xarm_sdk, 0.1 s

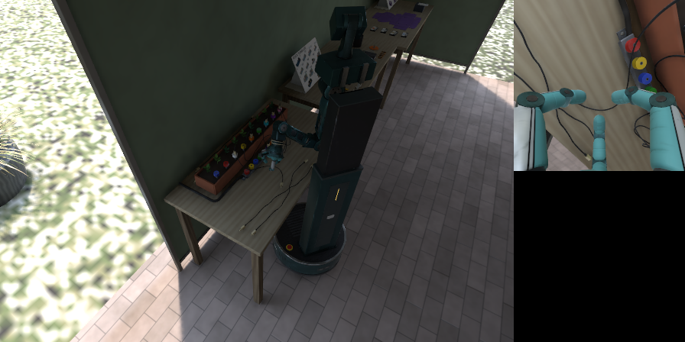R 87 293 953, 15 16 -98, 94 -34 9, 42, tips 0 -31 142, 25 14 142, -25 14 142. Base. Camera -1005 710 2154, 65 -20 -73, -31 -95 -1
arm.set_servo_cartesian([87.3, 292.6, 953.2, 174.8, -11.7, 71.1])
arm.set_gripper_position(242)
arm.move_thumb(0.0, -30.7, 142.0)
arm.move_index(24.9, 14.4, 141.8)
arm.move_middle(-24.8, 14.3, 141.8)
base.move(0.0, 0.0, 0.0)

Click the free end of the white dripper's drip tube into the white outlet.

arm.set_servo_cartesian([81.7, 280.7, 941.2, 170.8, -15.3, 85.6])
arm.set_gripper_position(309)
arm.move_thumb(0.0, -36.3, 142.0)
arm.move_index(31.2, 18.4, 141.5)
arm.move_middle(-31.2, 18.4, 141.5)
base.move(-0.1, 0.0, 0.0)
